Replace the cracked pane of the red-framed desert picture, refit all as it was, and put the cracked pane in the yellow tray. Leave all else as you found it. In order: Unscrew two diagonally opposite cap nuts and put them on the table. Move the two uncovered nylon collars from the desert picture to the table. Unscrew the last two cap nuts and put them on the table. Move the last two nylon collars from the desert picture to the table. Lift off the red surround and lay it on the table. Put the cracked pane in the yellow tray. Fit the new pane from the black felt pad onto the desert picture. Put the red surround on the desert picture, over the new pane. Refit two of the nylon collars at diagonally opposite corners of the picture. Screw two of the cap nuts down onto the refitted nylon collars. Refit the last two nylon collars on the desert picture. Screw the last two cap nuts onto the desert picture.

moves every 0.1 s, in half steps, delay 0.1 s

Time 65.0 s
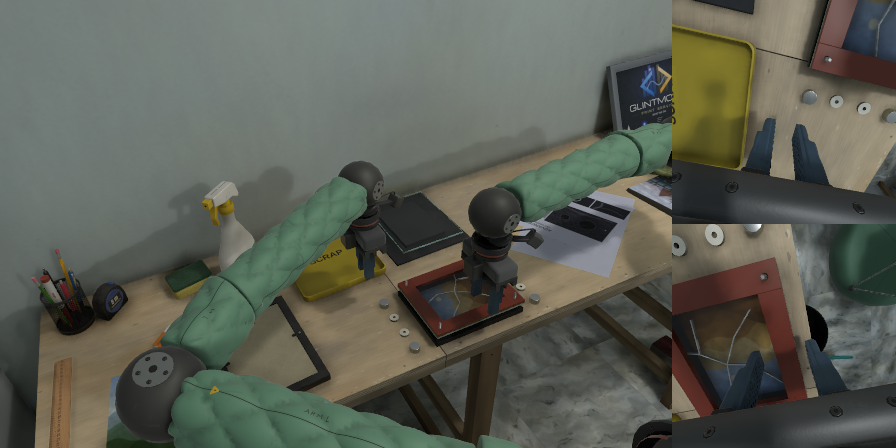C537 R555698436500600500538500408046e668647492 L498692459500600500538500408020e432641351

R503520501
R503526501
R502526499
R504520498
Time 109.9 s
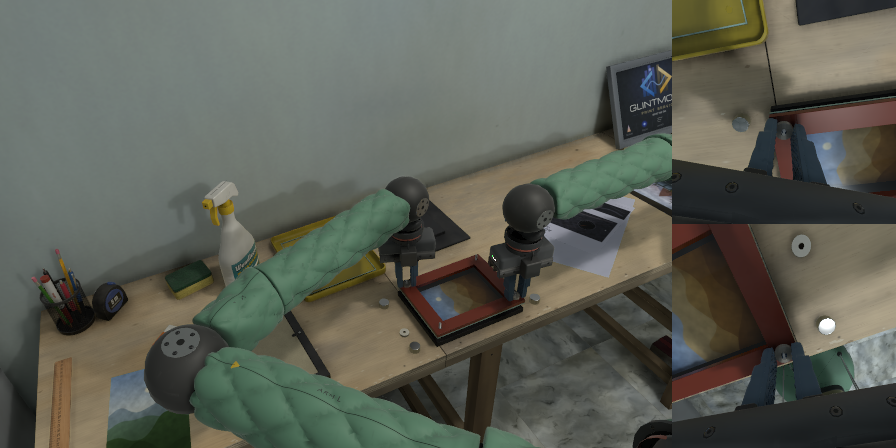C537 R573702444500600500597500524018e689651491 L519703458500600500600500502017e437644363

R502500499
hold
hold
R502498499500500500515 L502498499500500500516
hold
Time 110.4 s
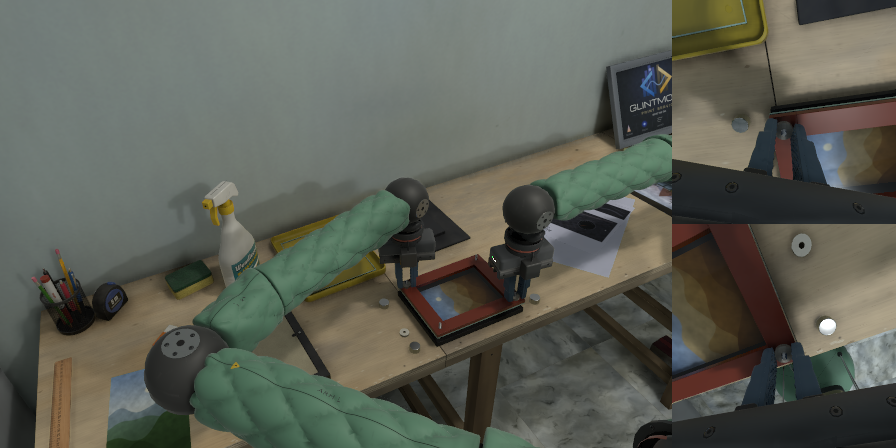C537 R573703444500600500597500524018e689652491 L519703458500600500600500502017e437644363

hold
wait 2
R501492497 L502490499
R501482497501496502500 L502482499501498502500
R502468499501488502500 L502468499501492502500
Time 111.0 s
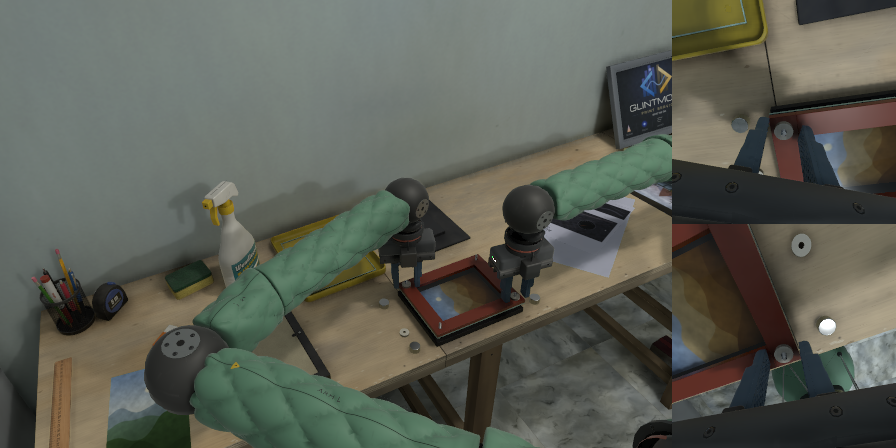C537 R573702444500600500597500524033e689652491 L519703458500600500600500502033e437644363

R504462500500478500500 L500462496500482500500e504480505
R512464504500466500500 L491464493500470500500e502482499
R525474509500456500500 L478472489500462500500
R546492518500452500500 L457490481500460500500
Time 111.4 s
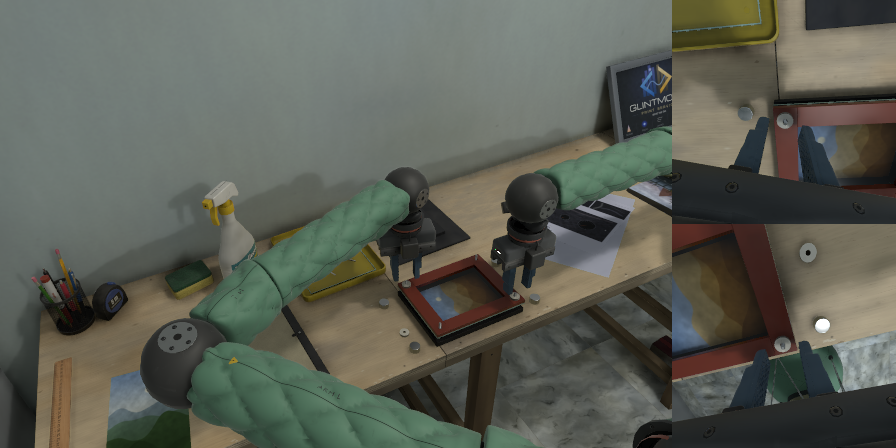C537 R574695445500600500590500543033e692648490 L518695458499600500598501518033e436640361

R557508522500452500500 L443506476500460500500
R550520521500450500500 L450520477500458500500
R531526513500454500500 L471526486500462500500
R515532505500464500500e516520496 L489532494500470500500e500512500
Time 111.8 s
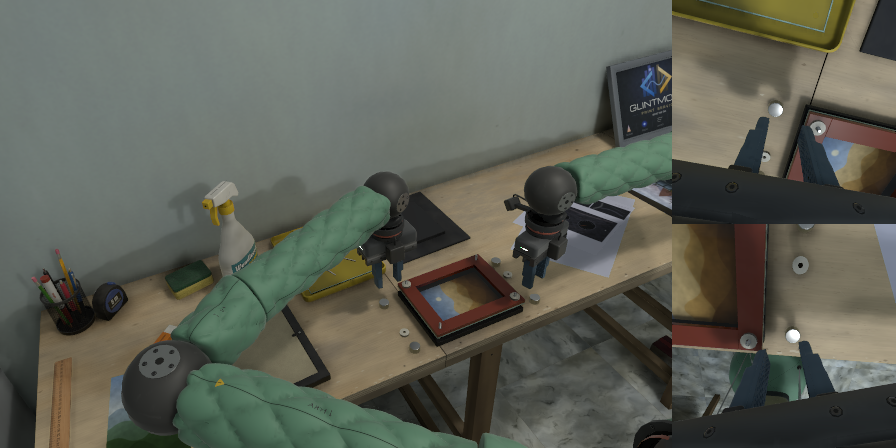C537 R583697449500600500573500569033e702650488 L508697454500600500590500543033e433642353

R504532500500474500500e504516498 L497532499500478500500
R502524499500486500500 L501522497
R502512499 L501512497
R501504497 L503504497500500500500
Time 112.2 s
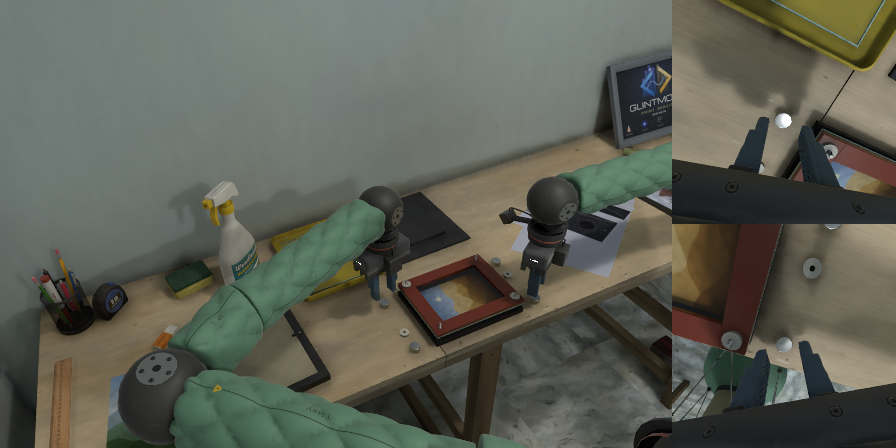C537 R585703450500600500557500582033e705653487 L506703453500600500582500558033e432643352

R501498497500500500500 L502498499
hold
R502498499
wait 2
R501504497 L502504499
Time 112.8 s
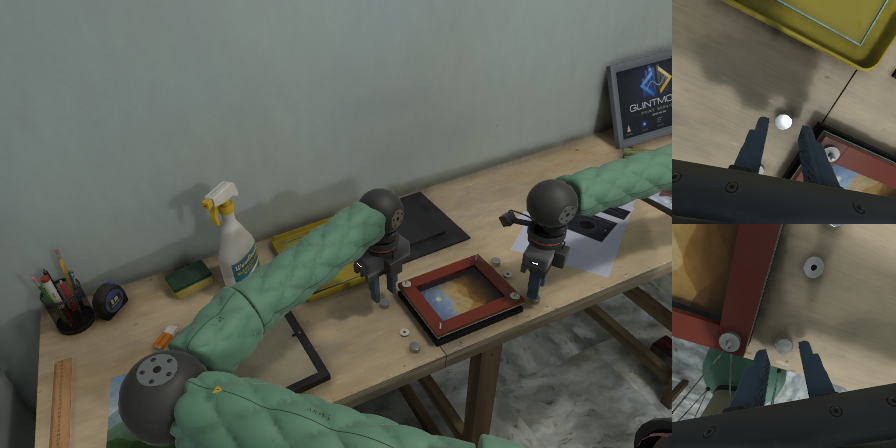C537 R585704450500600500557500582033e705654487 L507704453500600500582500558033e432643352

R501516497 L503516497
R501524497 L503524497
R501528497 L501528497
R503522497 L502522499
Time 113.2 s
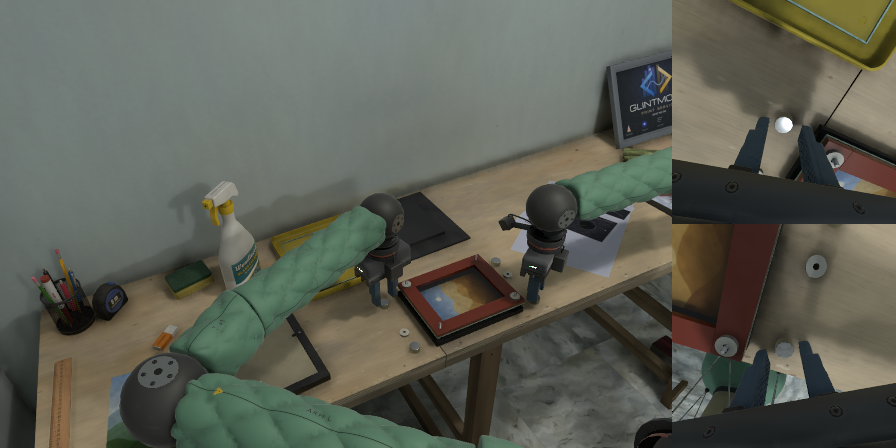C537 R585708449500600500557500582033e705656487 L507708453500600500582500558033e432645352

R502514499 L502514499
R502506499
hold
R501498497500500500467 L502498499500500500467
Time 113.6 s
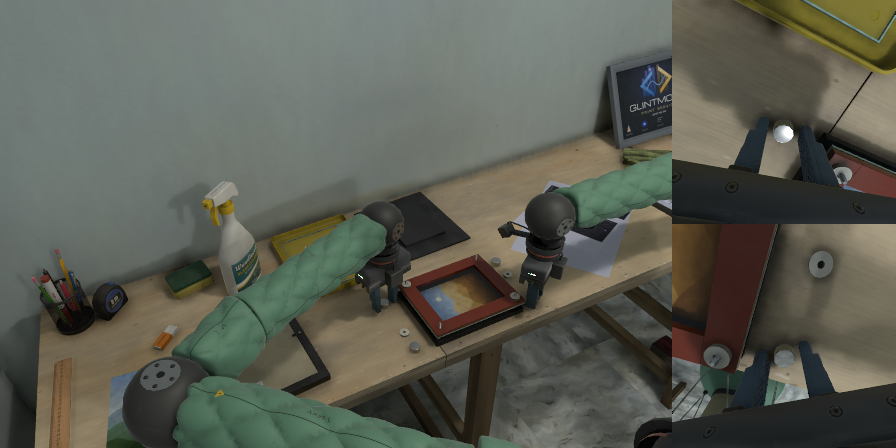C537 R585712449500600500557500582033e705658487 L507712453500600500582500558033e432647352

hold
hold
hold
hold
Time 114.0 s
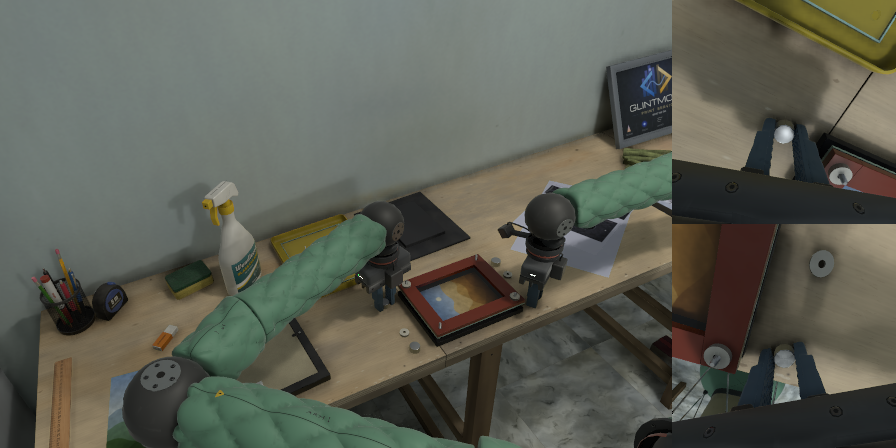C537 R585712449500600500557500582020e705658487 L507712453500600500582500558020e432647352

hold
R502492499 L502492499
R502486499500498500500 L502486499500498500500
R502474499500490500500 L501474497500492500500
R502464499500480500500 L501464497500484500500
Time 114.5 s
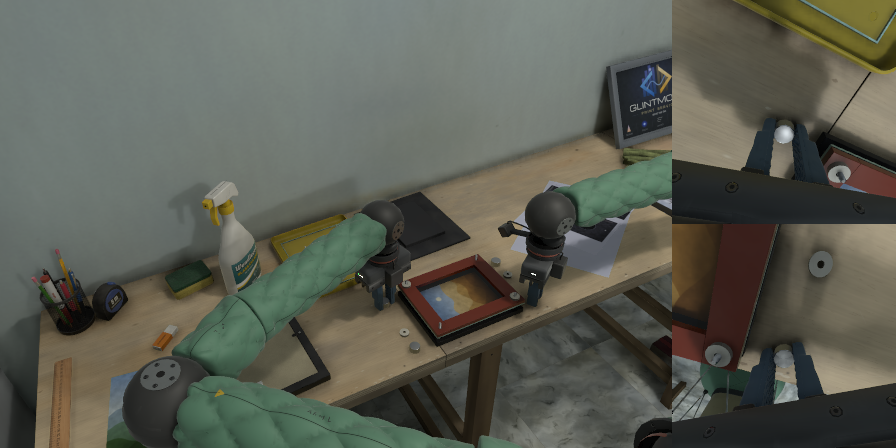C537 R585711449500600500557500582020e705658487 L507711453500600500581500558020e432647352

R501452497501466502500 L502450499500472500500
R499446498500456500500 L502444499500464500500
R491448495500452500500 L510448504501460502500
R478458489500452500500e469480508 L523458508500460500500e506494519
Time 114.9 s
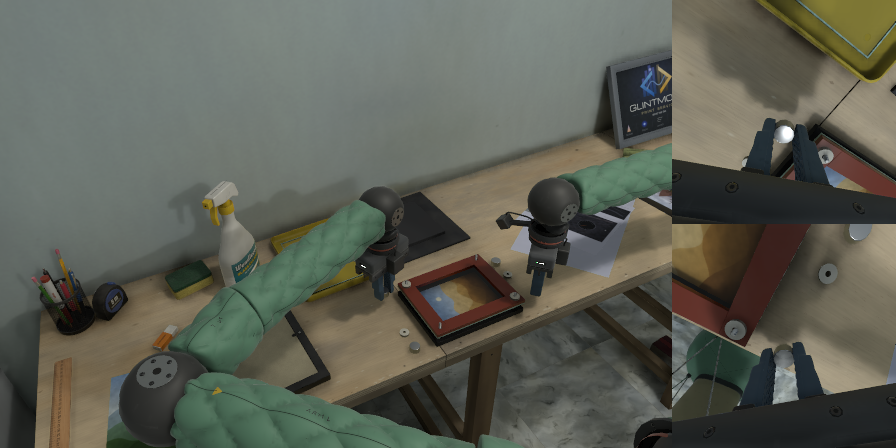C537 R585702449500600500537500593020e704653487 L507702453500600500569500572020e432643351

R457474481500452500500e445486514 L546472518500458500500e519486546
R444486475500454500500 L559484523500460500500e528484562
R452496479500462500500 L552494522498468501500
R471506486501472502500 L533504512500478500500
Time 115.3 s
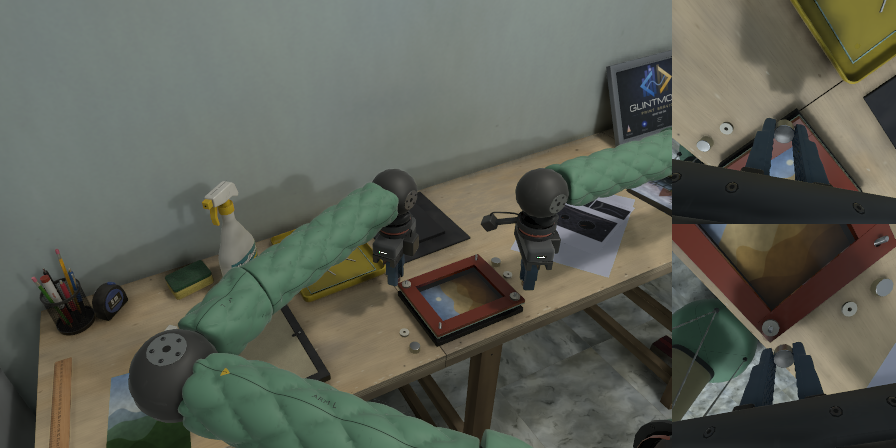C537 R577696446500600500502500600020e694649490 L515696457500600500545500589020e435639359

R486508493 L518508506502488499500
R498508496500496500500 L506508500
hold
R502500499
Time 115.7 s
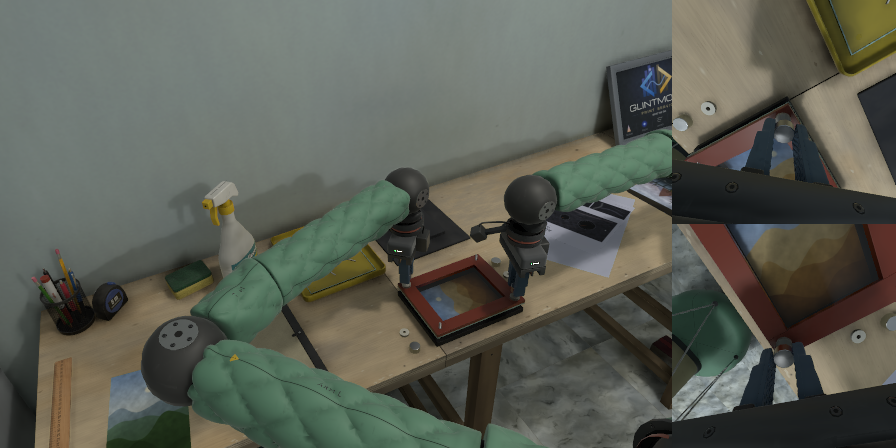C537 R573698444500600500489500599020e689651491 L519698459500600500535500594020e437640363

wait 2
L502498499
R502498499 L504498498
R502500499 L504500498
R502504499 L504504498
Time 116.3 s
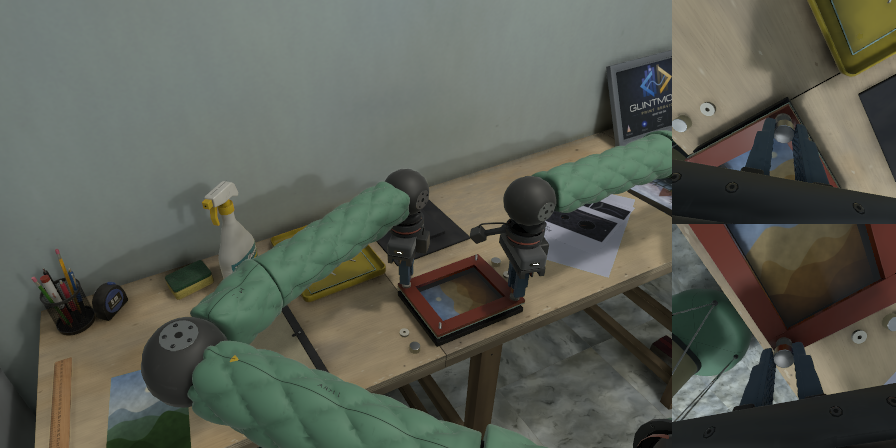C537 R573698444500600500489500599020e689651491 L519698458500600500535500594020e437640363

R501508497 L504508498
R501508497 L502508499
R501508497 L502508499
R502506499 L502510499
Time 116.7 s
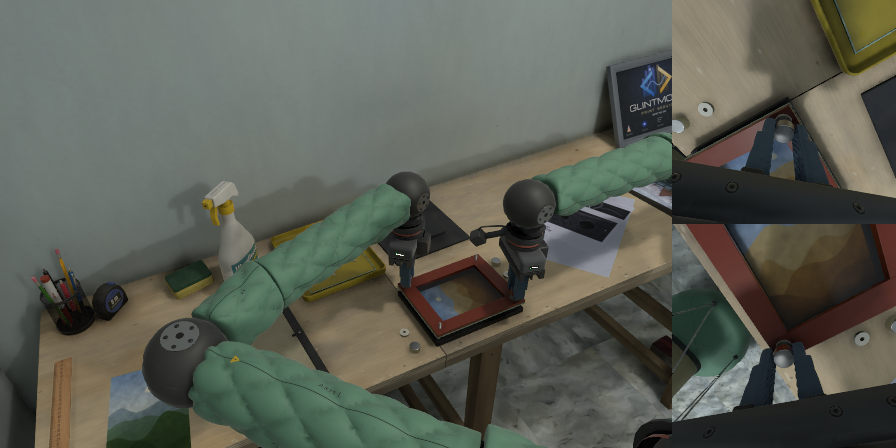C537 R573700444500600500489500599020e689652491 L520700458500600500535500594020e437641363

R502504499
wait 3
L502504499
L502500499
L502496499
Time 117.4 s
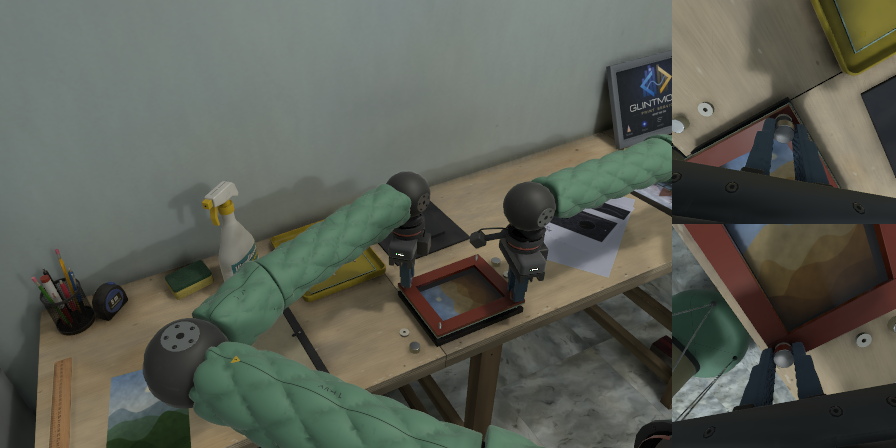C537 R573701444500600500489500599020e689653491 L520700458500600500535500594020e437641363

L502500499
L502504499
L502508499
L501510497
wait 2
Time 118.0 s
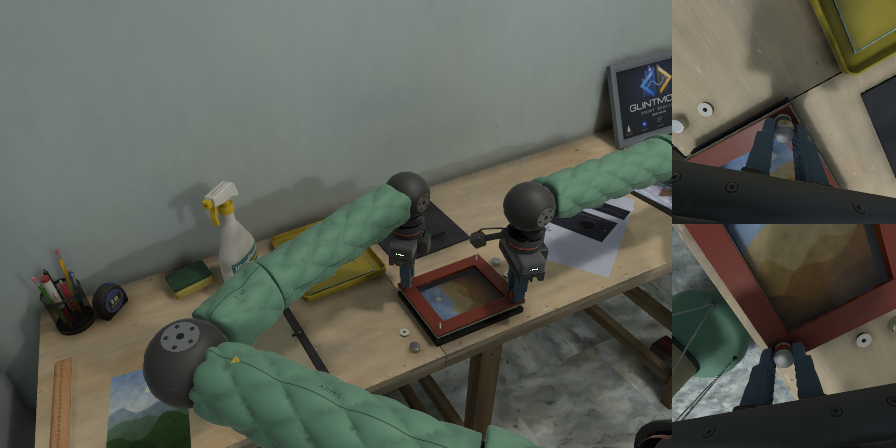C537 R573701444500600500489500599020e689653491 L520700458500600500535500594020e437641363

hold
L502502499
L501496497
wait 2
L501498497
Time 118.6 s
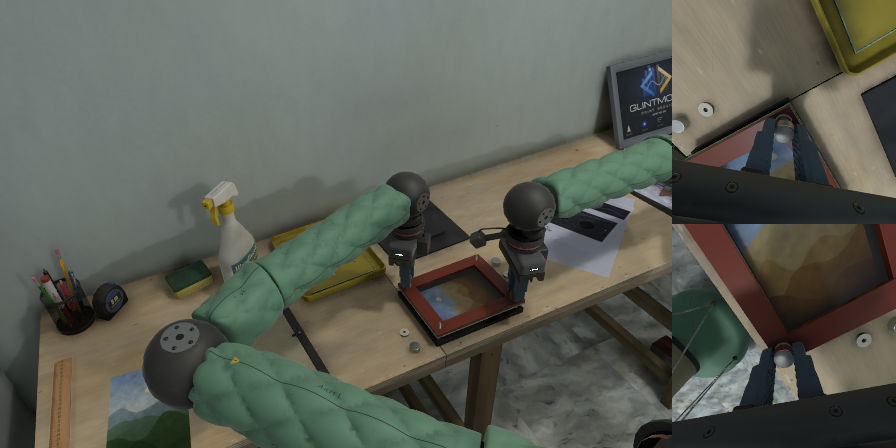C537 R573701444500600500489500599020e689653491 L520700458500600500535500594020e437642363

L500500500
hold
L504500498
L503500497
L503500497
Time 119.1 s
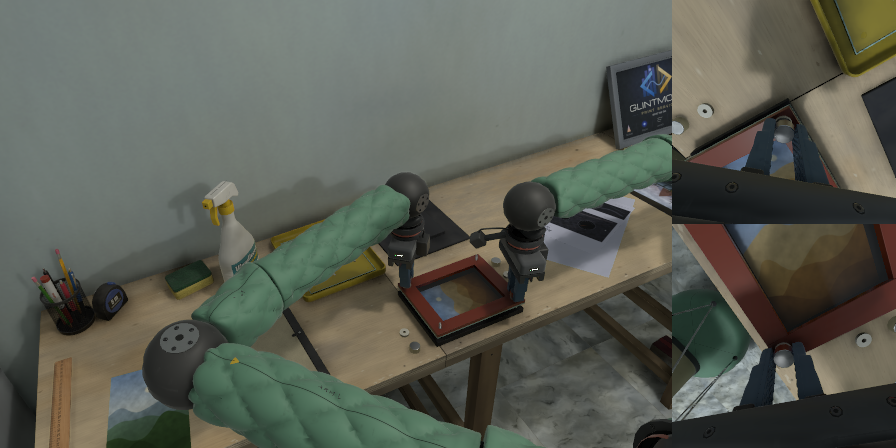C537 R573701444500600500489500599020e689652491 L519700458500600500535500594020e437642363

L504502498
L502502499
L502502499
hold
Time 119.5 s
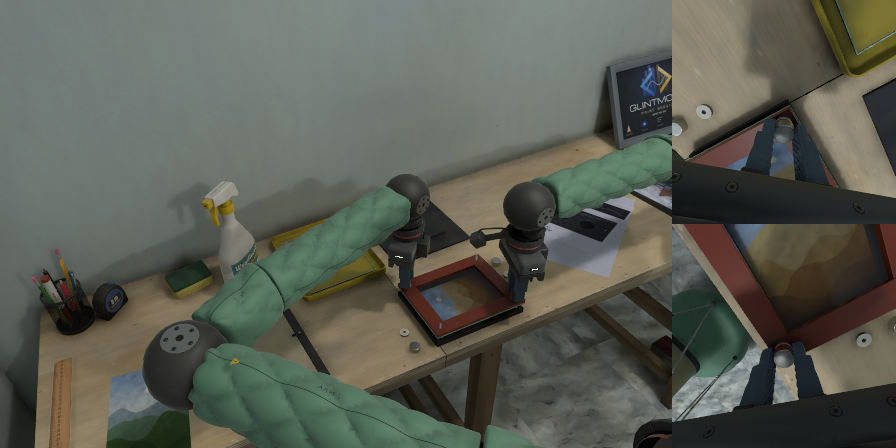C537 R573701444500600500489500599020e689652491 L519701458500600500535500594020e437642363

L502500499501500502500
hold
L502502499498500501500
L502504499
hold
L501504497
L501502497499500498500
hold
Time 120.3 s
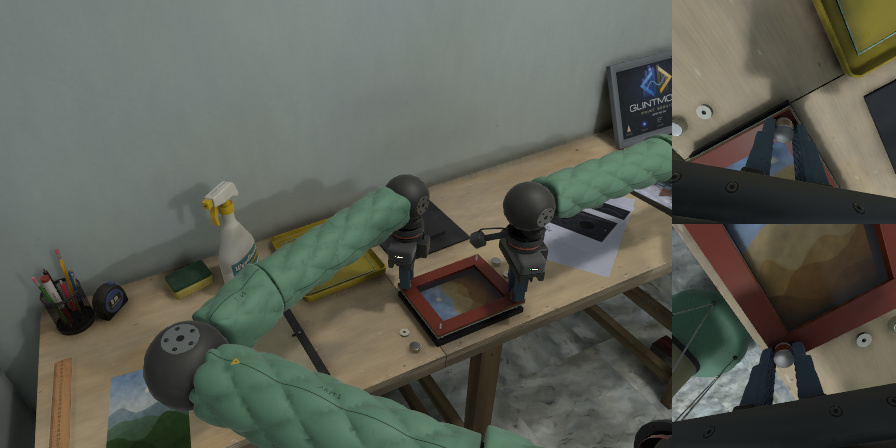C537 R573701444500600500489500599020e689652491 L519701458500600500535500594020e437642363

R502498499 L502498499500500500500
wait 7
L502500499503500501500
hold
hold
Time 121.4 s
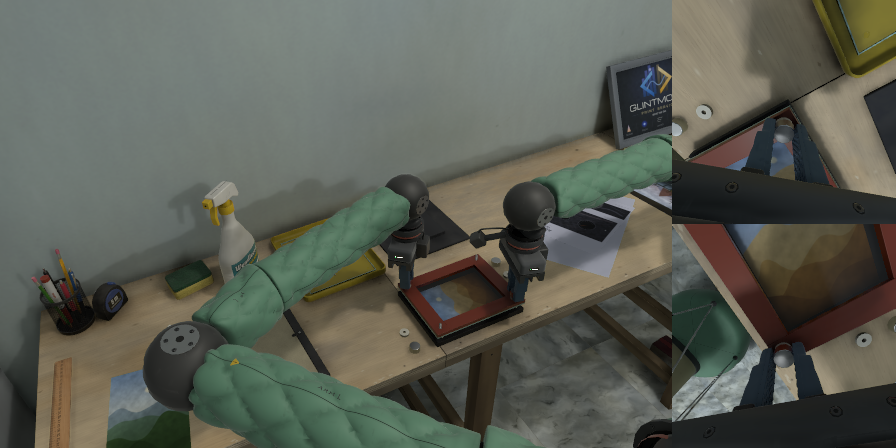C537 R573701444500600500489500599020e689652491 L519701458500600500535500594020e437642363

R502498499500546500500 L502500499500546500500
R502498499500592500500 L501500497500592500500e502508506
R502498499500612500500 L501500497502612499500
R502498499500612500500e497502499 L501500497502614499500
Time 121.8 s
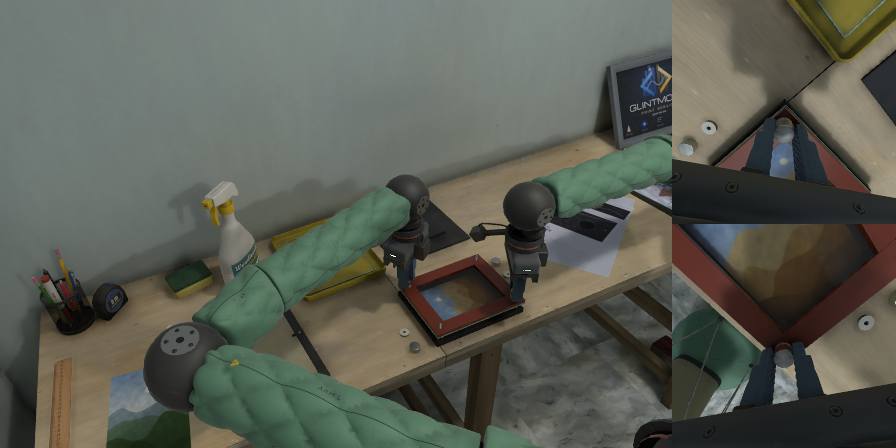C537 R573701444500600500522500598020e689653491 L519701458500600500563500578020e437643363

R501498497500616500500 L499500498500618500500
R501498497500614500500 L499500498500616500500e502512506
R501498497500614500500 L499500498500614500500
R501498497499616498500e496500500 L499500498500616500500e502506504
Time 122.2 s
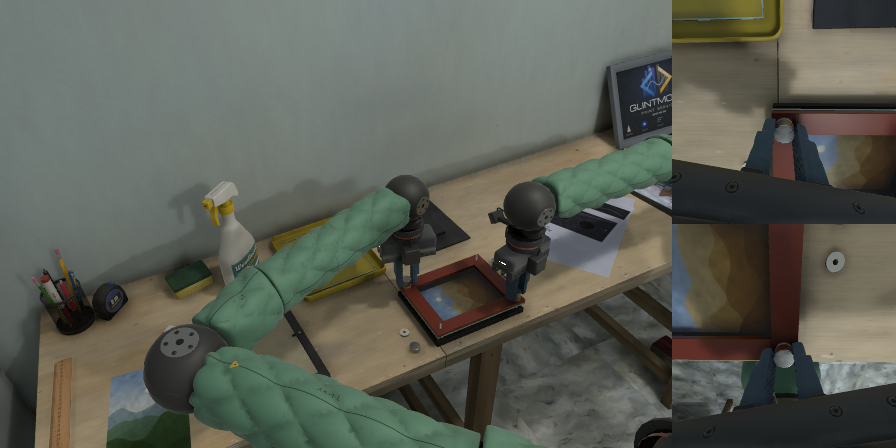C537 R573701444500600500586500551020e689653490 L519701458500600500600500507020e437644363

R501498497499614498500 L499500498500614500500
R501498497500614500500 L499500498500614500500
R501498497499612498500e498502501 L500500500500612500500e503510507
R501498497499614498500 L500500500500614500500
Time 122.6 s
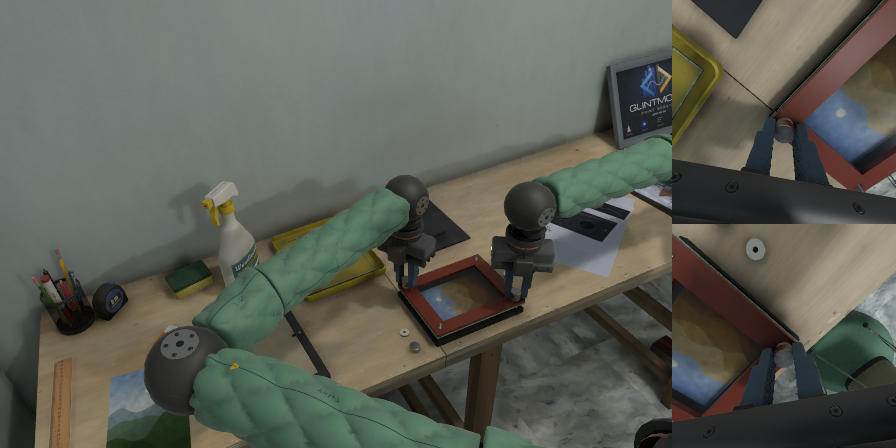C537 R573701444500600500592500460020e689652490 L519701458500600500564500423020e437645363

R502498499499614498500 L500500500500614500500e502504506
R500498500499614498500 L500500500500614500500
R500498500499602498500 L500500500500602500500
R500498500499574498500e501500502 L500500500500574500500
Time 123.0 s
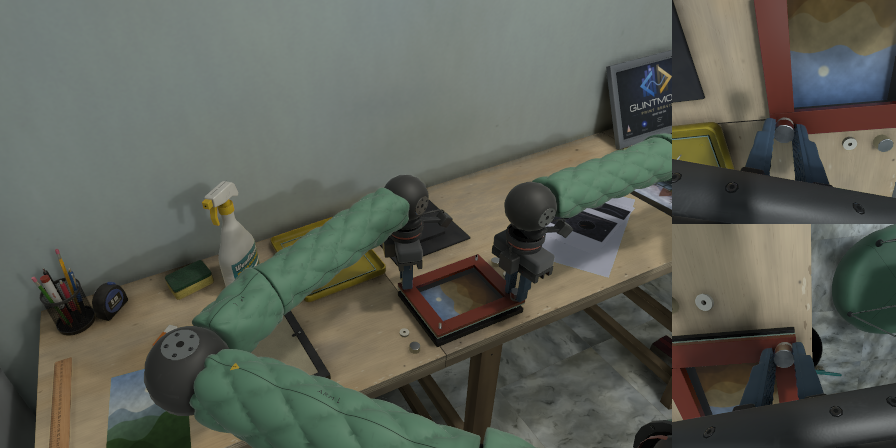C537 R573701444499600500542500409020e689652490 L519701458500600500497500400020e437645363

R500498500500550500500 L500500500500548500500
R500498500500538500500 L500500500500538500500e502500506
R500498500500536500500 L500500500500536500500
R500498500500536500500 L500500500500536500500
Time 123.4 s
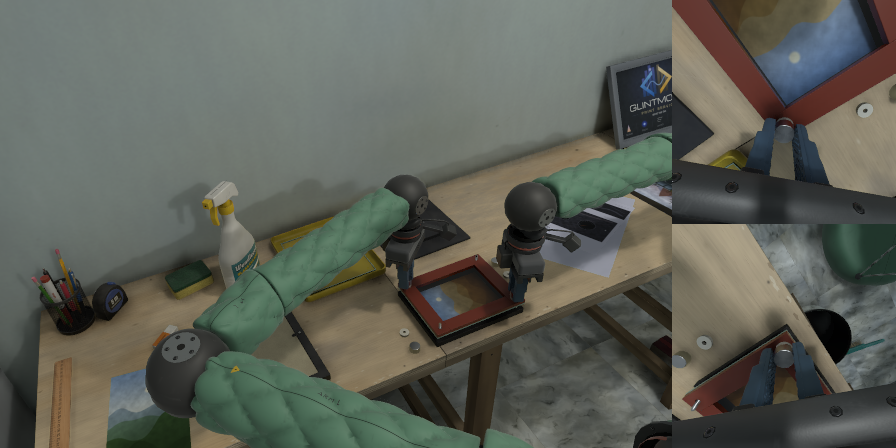C537 R573701444500600500500500400020e689651490 L519701458500600500455500411020e437645363

R500498500500540500500 L500500500500540500500
R500498500500566500500 L500500500500566500500
R500498500500594500500e498502501 L500500500500594500500e503504507
R500498500500610500500 L500500500500610500500
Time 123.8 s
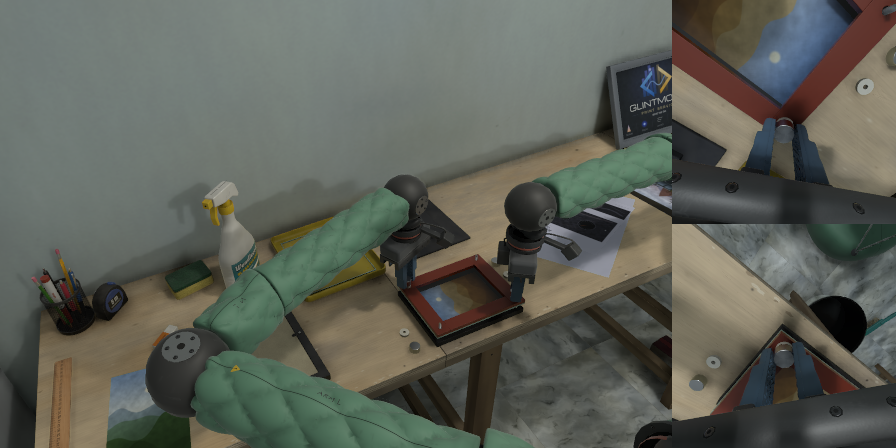C537 R573701444500600501466500406020e689652491 L519701459500600500427500432020e437646363

R500498500498614501500 L502500499500614500500
R502498499498614501500e500502500 L502500499500614500500e504510509
R502498499500612500500 L502500499500612500500
R502498499500586500500 L502500499500586500500
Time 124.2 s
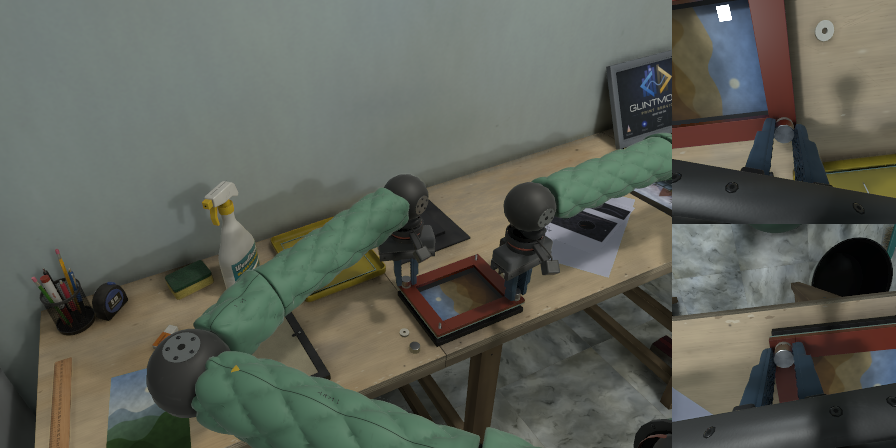C537 R573701444500600501405500470020e689650491 L519701459500600500401500516020e437646363

R502498499500540500500 L502500499500540500500
hold
hold
L502496499500500500500
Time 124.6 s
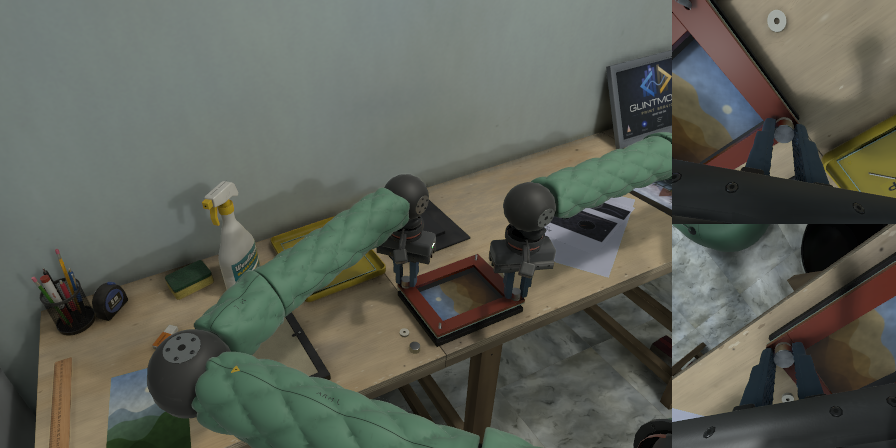C537 R573701444500600501400500498020e689651491 L519701459500600500410500544020e437647363

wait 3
R502498499500500500510 L502498499500500500510
R502498499500500500507 L502498499500500500507
hold
hold
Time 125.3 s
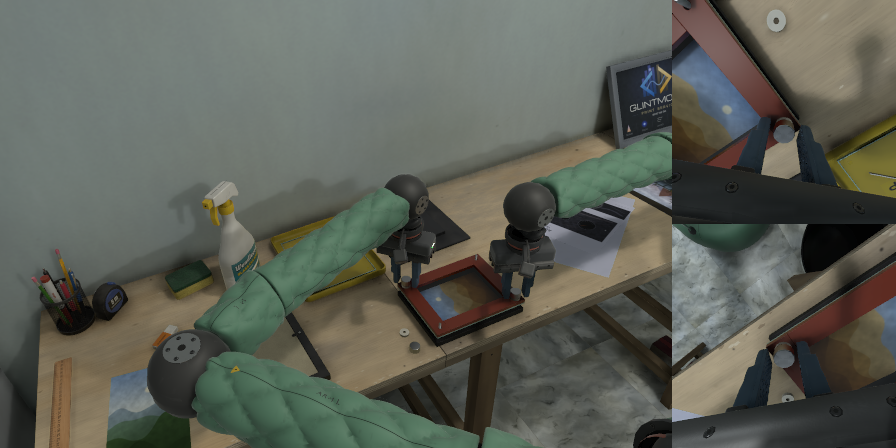C537 R573701444500600501400500498027e689651491 L519701459500600500410500544029e437647363

R501498497500496500500 L501496497500494500500
R501496497500462500500 L501496497501460502500
R501496497500422500500 L502498499501420502500
R502498499498398501500 L502500499500398500500e502504506
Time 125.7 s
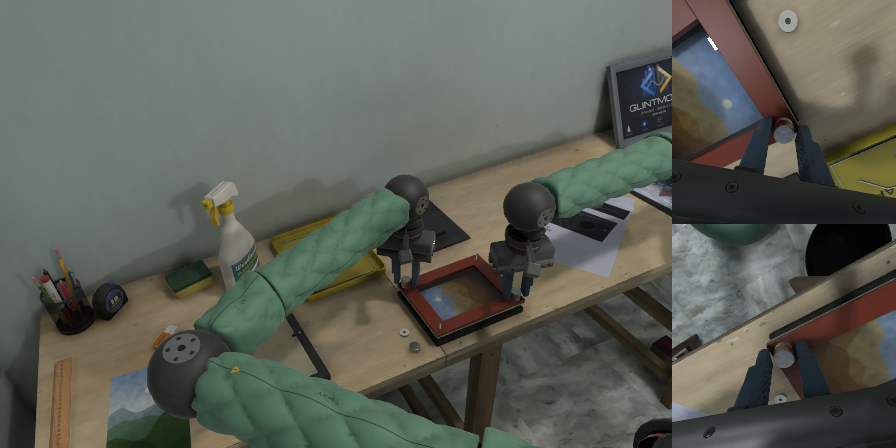C537 R573701444500600500402500479027e689651491 L519701459500600500403500525027e437647363

R502498499498392501500 L502498499500392500500
R502498499501390502500e504504500 L502496499500390500500e502502506
R501498497501388502500 L504498498500388500500
R501496497500388500500 L501498497500388500500e502500504
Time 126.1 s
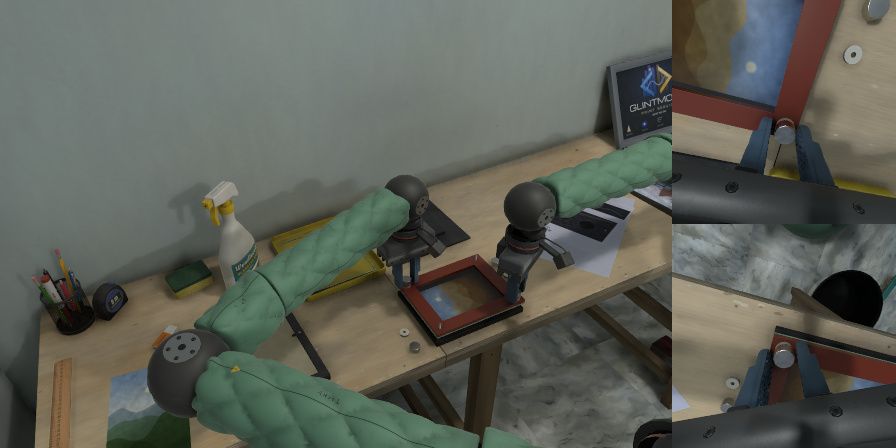C537 R573701444499600500446500416027e689652490 L519702459500600500414500449027e437647363

R502496499500388500500 L501498497500388500500
R502498499500390500500e503504501 L502496499500390500500
R502498499500388500500 L502498499500388500500
R501498497501390502500 L502498499500390500500
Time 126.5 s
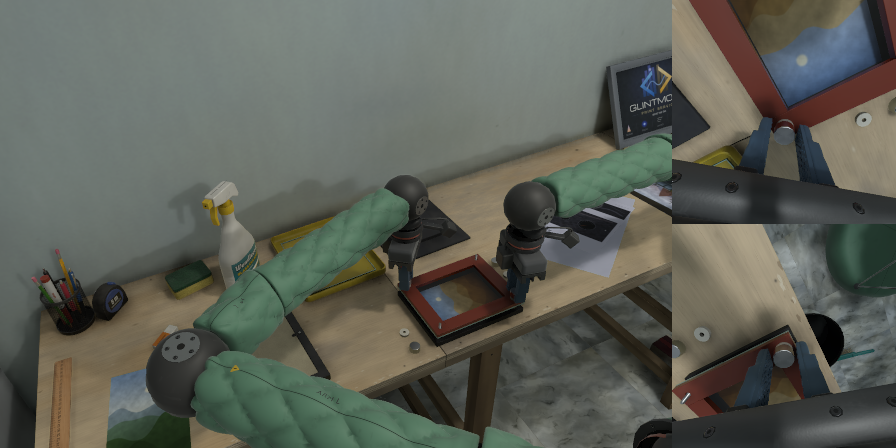C537 R573701444500600499524499403027e689652490 L519701459500600500478500403027e437646363

R501500497501388502500 L501498497500388500500e502502504
R502498499500386500500e496504500 L502496499500386500500
R502496499500386500500 L502496499500386500500
R502496499500390500500 L501496497500390500500
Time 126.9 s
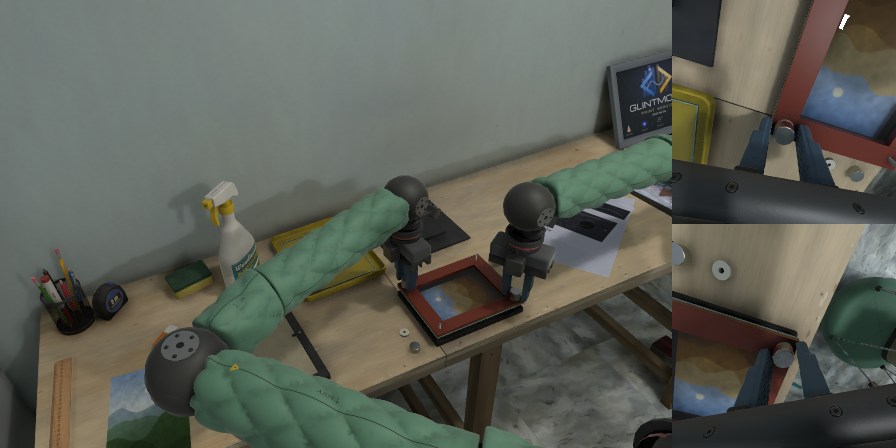C537 R573701444500600499587499451027e689652490 L519702459500600500556500417027e437645363

R502498499501388502500e497506499 L501498497500388500500
R500498500501390502500 L502498499500390500500e502500506
R502498499500388500500 L502498499500388500500
R501496497500390500500 L502494499500388500500
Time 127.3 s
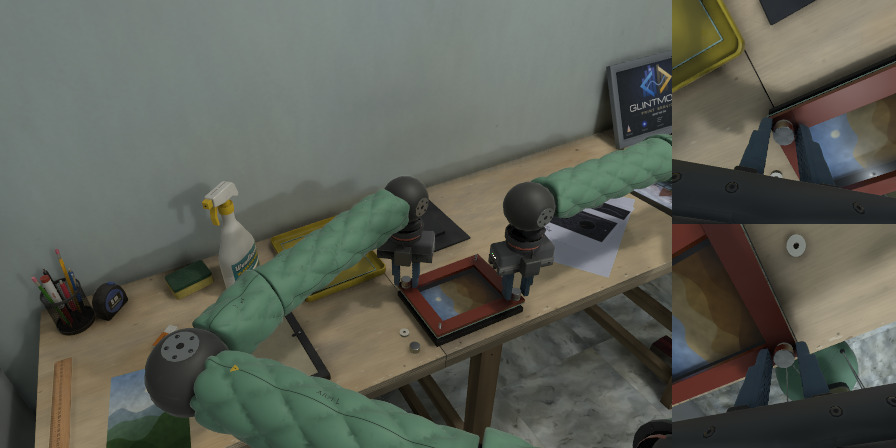C537 R573701444500600500595500530027e689652491 L519702459500600500599500484027e437645363

R501498497500390500500 L501496497500390500500e502502506
R502498499501388502500 L502496499500388500500
R502498499501388502500e502504499 L502496499500388500500e502498506
R502498499500388500473 L502498499500388500473
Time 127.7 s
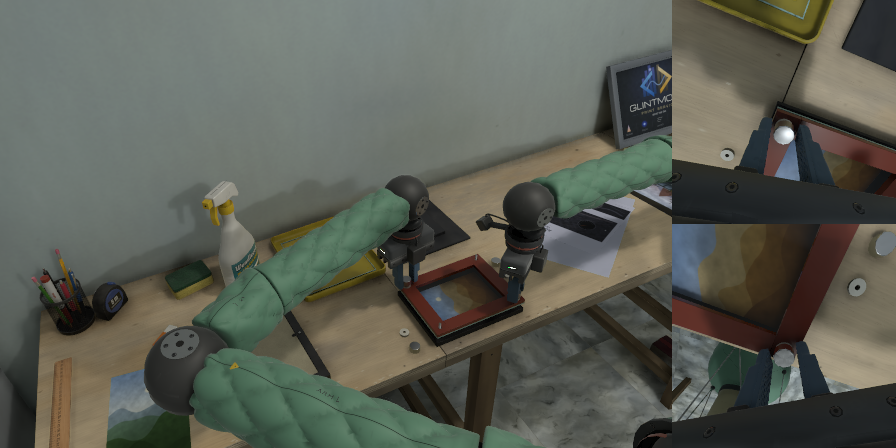C537 R573701444500600500544500590027e689653491 L519702458500600500579500561027e437644363

R501496497500422500500 L501496497500422500500
R501498497498464501500 L501498497500464500500
hold
R501498497500500500500
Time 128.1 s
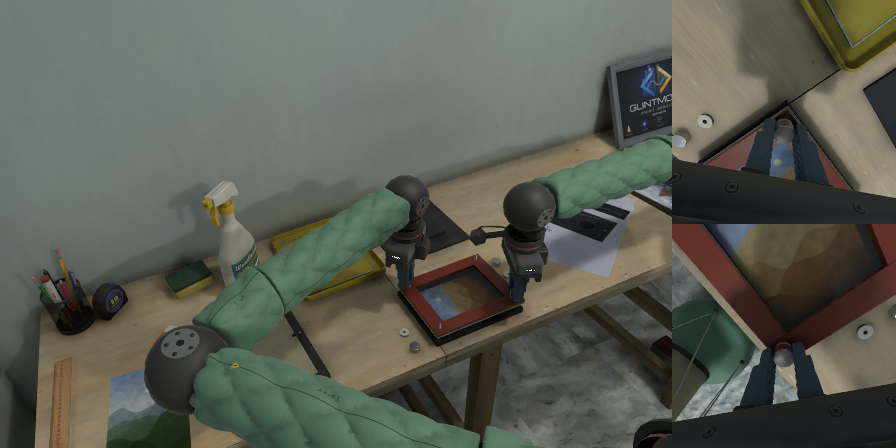C537 R573701444500600500500500600020e689653491 L519702458500600500545500590020e437644363

hold
hold
R501498497500544500500 L502498499500544500500
R501498497500590500500e500502500 L502498499500590500500e502506506
R502498499500610500500 L502498499500610500500
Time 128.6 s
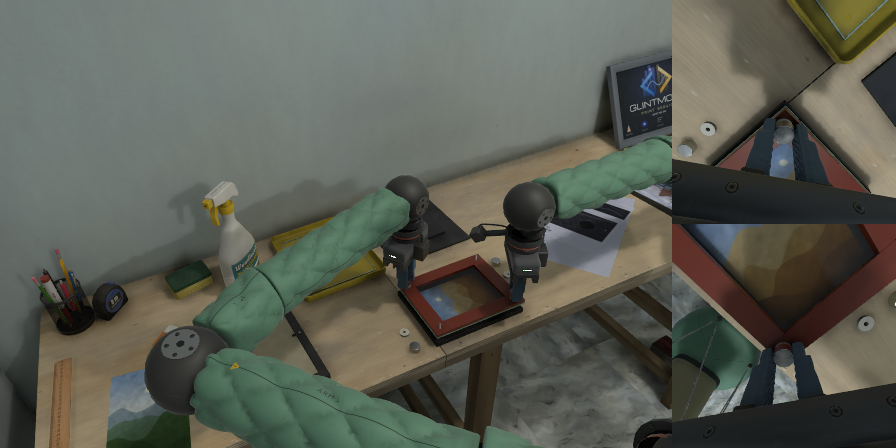C537 R573701444500600500520500598020e689653491 L519702458500600500562500578020e437645363

R502498499500614500500 L502498499500614500500e502504506
R502498499500614500500 L502498499500614500500
R502498499500612500500e500504500 L502498499500612500500
R502498499500612500500 L502498499500610500500
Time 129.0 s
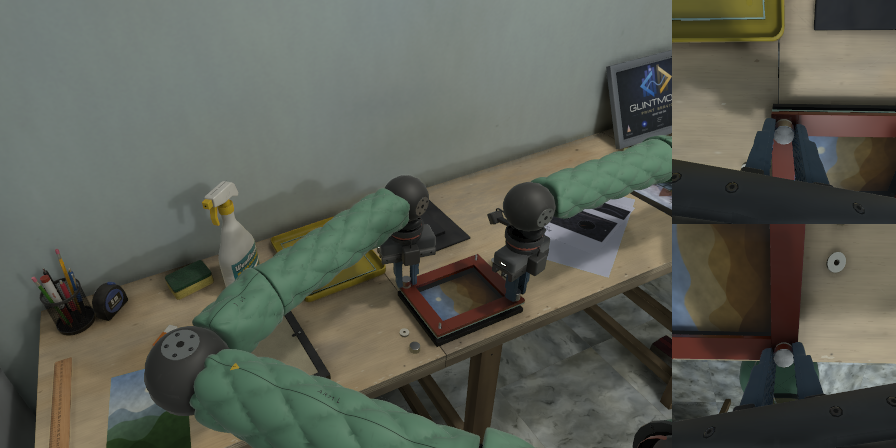C537 R573701444500600500586500552020e689653491 L519702458500600500600500508020e437645363

R502498499500610500500e497500499 L502498499500610500500e503506507
R502498499500610500500 L502498499500612500500
R502498499500610500500 L502498499500612500500
R502498499500612500500e500504500 L502498499500610500500e503510507
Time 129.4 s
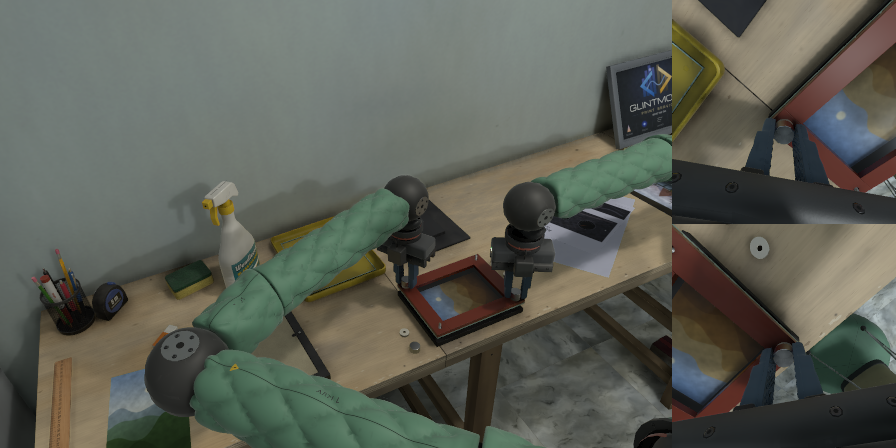C537 R573701444500600500594500465020e689653490 L519702458500600500568500426020e437646363

R502498499500614500500 L502498499500612500500
R502498499500612500500 L502498499500610500500e502502506
R502498499500610500500 L502498499500612500500
R504498498500610500500e497500499 L502498499500612500500
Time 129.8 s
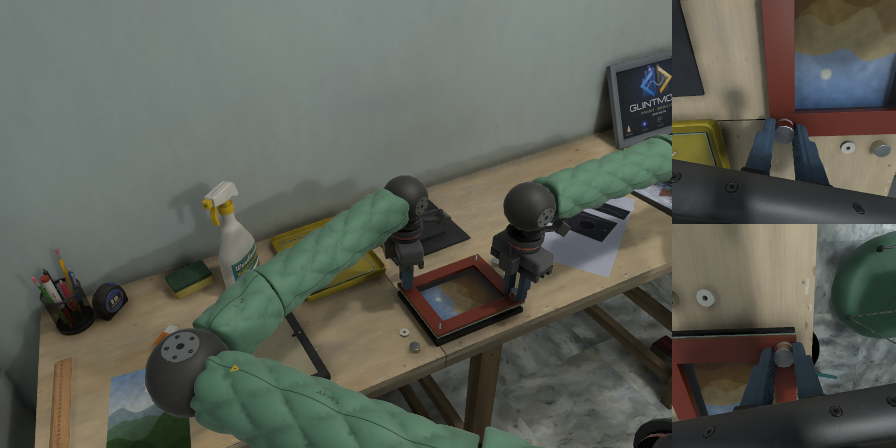C537 R573701444500600500547500412020e689652490 L519702458500600500503500400020e437646363

R504498498500612500500 L502498499500612500500
R504498498500612500500 L501498497500612500500e502508506
R504498498500612500500 L501498497500612500500
R504498498500610500500 L501498497500610500500e502506506
